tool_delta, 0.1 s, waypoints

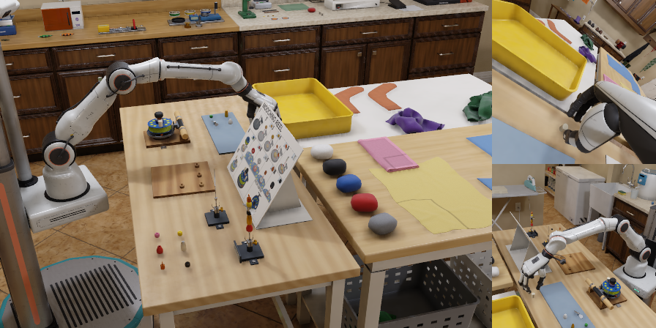R 54 935 2021, -1 100 0, 98 1 20, 30, tips 21 41 177, 34 92 178, 9 92 178, -14 57 94, -30 55 84. Base. Camera 999, -1 48 88, 100 2 0

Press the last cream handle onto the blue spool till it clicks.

R500500503500500500499t500500500r500500499l500500500 B500500500
